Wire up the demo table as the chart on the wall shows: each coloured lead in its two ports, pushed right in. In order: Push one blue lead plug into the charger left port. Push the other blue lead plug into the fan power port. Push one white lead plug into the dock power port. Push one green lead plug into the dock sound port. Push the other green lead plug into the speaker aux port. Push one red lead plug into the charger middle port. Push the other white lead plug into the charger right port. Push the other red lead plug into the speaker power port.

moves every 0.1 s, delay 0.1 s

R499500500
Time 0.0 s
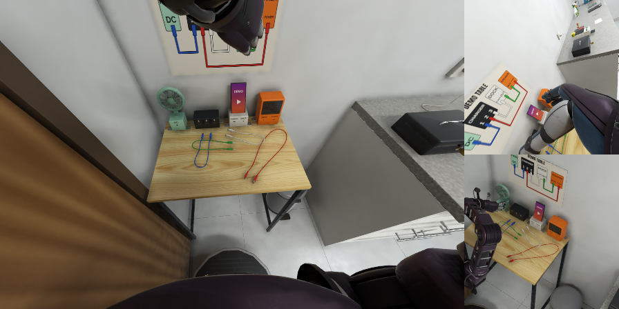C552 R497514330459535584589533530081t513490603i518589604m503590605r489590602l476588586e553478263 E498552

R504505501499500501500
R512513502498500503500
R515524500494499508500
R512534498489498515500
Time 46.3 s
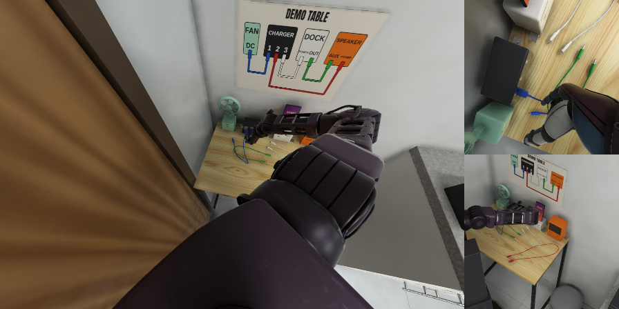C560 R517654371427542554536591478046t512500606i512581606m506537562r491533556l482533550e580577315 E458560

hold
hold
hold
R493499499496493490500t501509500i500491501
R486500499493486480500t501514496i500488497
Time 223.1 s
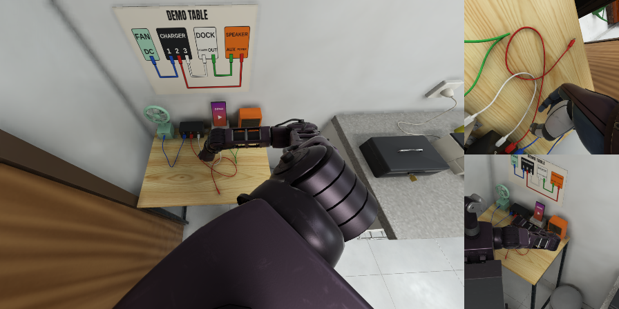C560 R472653343464563569486570430013t513522604i513558605m505536562r492534556l482533550e551596321 E458560

R505499474478521491500e488496508
R504501475478521491500e489488514
R505502477477521491500e490485515
R505503478477521491500e491486514
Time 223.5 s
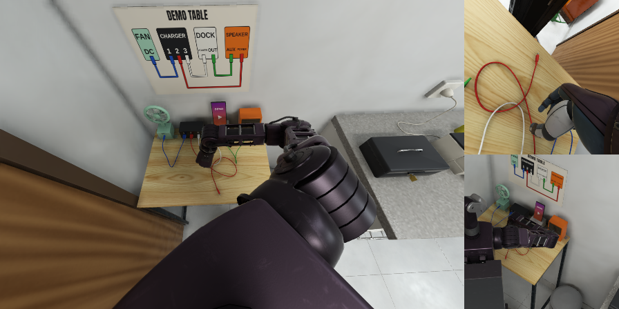C560 R475653331492585552470548417013t513522604i513558605m505536562r492534556l482533550e547593325 E458560

R505505478478521491500e493490509
R506506478478521491500e496498502
R506507479478521492500e498503498
R506508480478521492500e499502500
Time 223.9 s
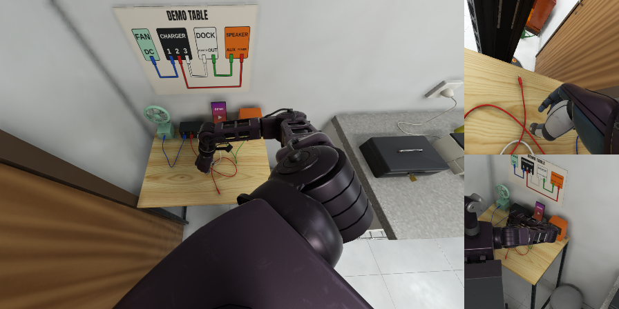C560 R479656321516597520449525418013t513522604i513558605m505536562r492534556l482533550e545592327 E458560

R506510481479521491500e499503499
R506511483479520491500
R507513482478520492500
R507514482479520492500
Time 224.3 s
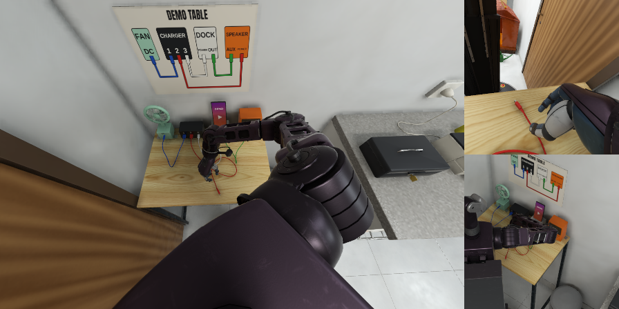C560 R482660312528594482427509432013t513522604i513558605m505536562r492534556l482533550e545594325 E458560

R507515485482518492500
R505515488485515494500
R504515489491509497500
R503515491496504498500
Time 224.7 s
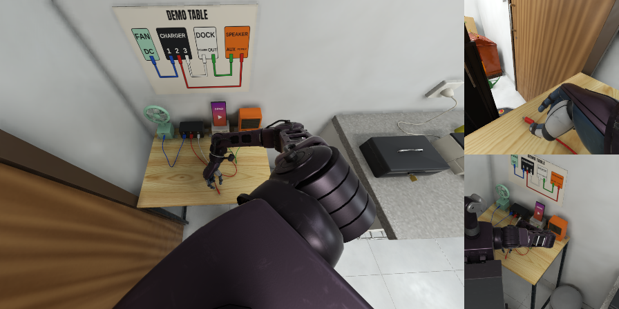C560 R485666306529583452413502451013t513522604i513558605m505536562r492534556l482533550e545599321 E458560

R502509494
R500503497500500500500
hold
hold
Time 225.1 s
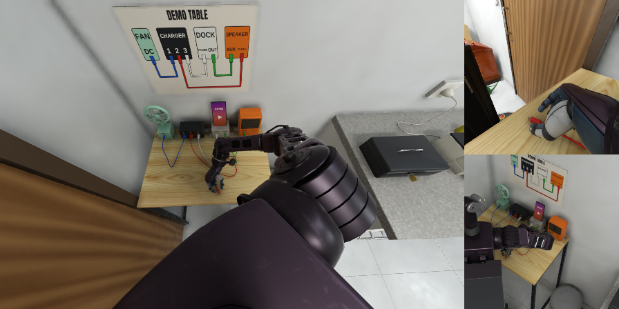C560 R485670304529581450412502452013t513522604i513558605m505536562r492534556l482533550e545600320 E458560

R499504500
R498507501500500499500
R498508500
R499507500
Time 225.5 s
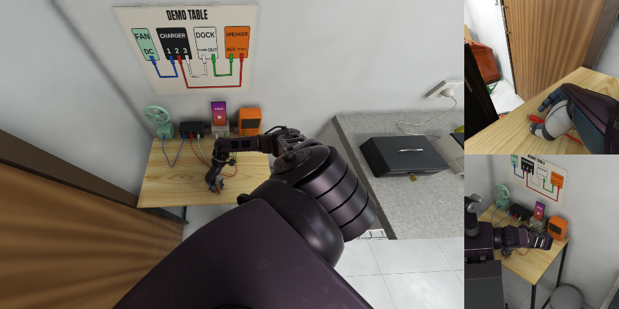C560 R485672304530581449412502452013t513522604i513558605m505536562r492534556l482533550e543602319 E458560

R500505499500500500500
R500503499
hold
hold
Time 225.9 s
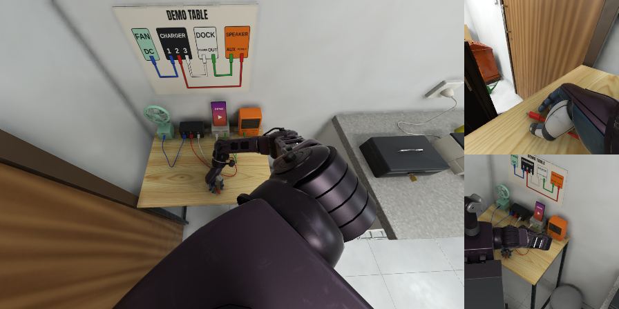C560 R485674304529581449412502452013t513522604i513558605m505536562r492534556l482533550e542602319 E458560

hold
Rt500504500i500495500
hold
Rt500504500i500495500
Rt500504500i500495500
Rt500504500i501495500
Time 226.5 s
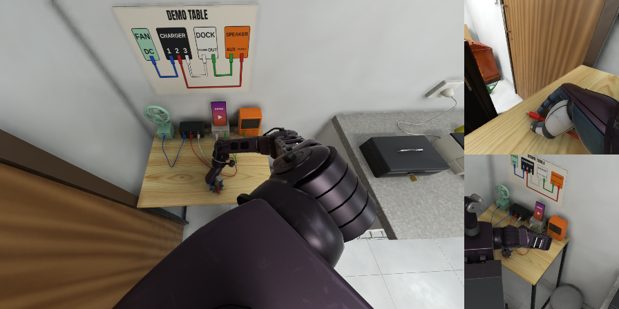C560 R485674304529581449412502452007t513525604i513553606m505536563r492534556l482533550e542602319 E458560

Rt500504500i501494500
Rt500504500i501494500
Rt500504500i501494500
Rt500501500i500497499
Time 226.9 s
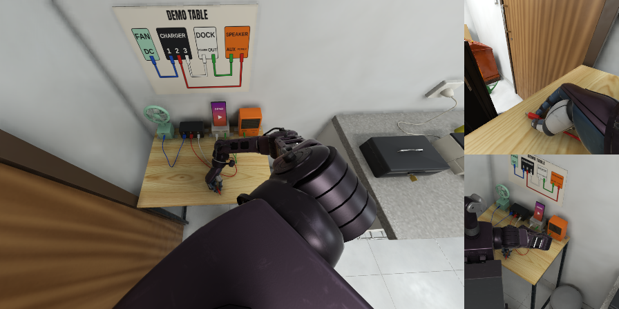C560 R485674304529581449412502452000t513529604i514547606m505536563r492534556l482533550e542602319 E458560

Rt500506498i501493497m500500499r500500499
Rt501512496i502488495m500500497r500500498l500500498
Rt502516493i503485493r500500497l501500498
Rt502515494m500500497
